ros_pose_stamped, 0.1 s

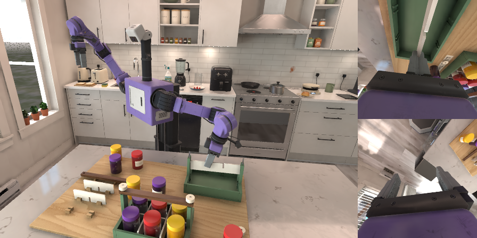R 386 -174 1402, 0 0 -100, 0 100 0, 94. L 138 640 1045, 16 -21 -96, 79 62 0, 4. Base. Camera 753 1171 1564, -60 -72 -36, -77 63 2
right_pose: {position: {x: 0.3859, y: -0.1739, z: 1.4022}, orientation: {x: -0.001, y: 1.000, z: 0.000, w: 0.001}}
right_gripper: {position: 0.0940}
left_pose: {position: {x: 0.1380, y: 0.6403, z: 1.0453}, orientation: {x: 0.432, y: 0.892, z: -0.060, w: 0.119}}
left_gripper: {position: 0.0043}
base: {forward: 0.0000, left: 0.0000, turn_left: 0.000}

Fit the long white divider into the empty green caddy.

right_pose: {position: {x: 0.3861, y: -0.1742, z: 1.4021}, orientation: {x: -0.001, y: 1.000, z: 0.000, w: 0.001}}
left_pose: {position: {x: 0.1374, y: 0.6405, z: 1.0243}, orientation: {x: 0.432, y: 0.892, z: -0.058, w: 0.118}}
left_gripper: {position: 0.0001}
base: {forward: -0.0001, left: 0.0000, turn_left: 0.000}
